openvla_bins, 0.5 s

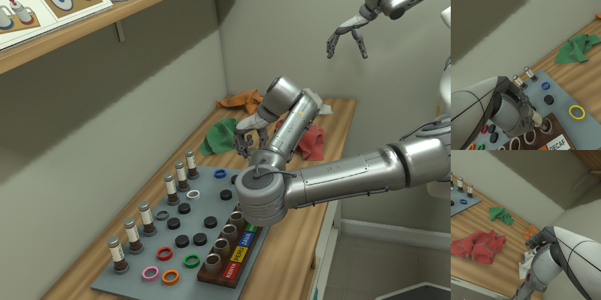R 436 -341 1522, 12 87 49, -86 -15 48, 104, tips 9 -10 133, 25 112 135, 7 113 135, -11 113 131. L 81 8 1274, 11 86 49, 92 9 -37, 22, tips 15 -32 134, 26 -70 135, 6 -70 135, -11 -47 60. Base. Camera 1602, -12 -86 -49

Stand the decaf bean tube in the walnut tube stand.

128 128 128 128 128 128 255 128 128 128 128 128 128 128 128 128 128 128 128 129 128 129 128 128 128 18 127 133 130 128 126 129 128 125 130 128 128 128 128 128 128
